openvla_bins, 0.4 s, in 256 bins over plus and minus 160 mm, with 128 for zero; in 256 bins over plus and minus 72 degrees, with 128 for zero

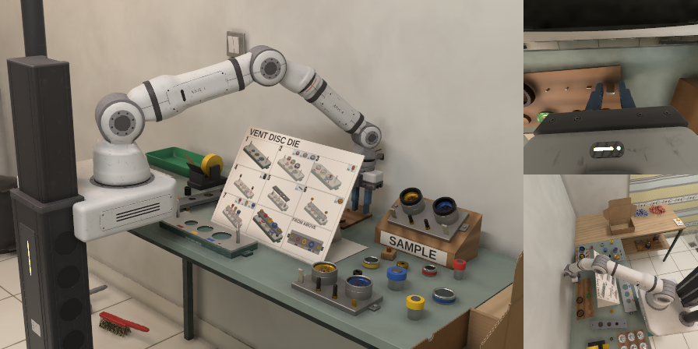R 293 99 2031, -3 95 30, 74 22 -63, 28. Base. Camera 740, 2 -95 -30

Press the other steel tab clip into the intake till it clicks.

128 129 129 128 128 128 0 128 128 128
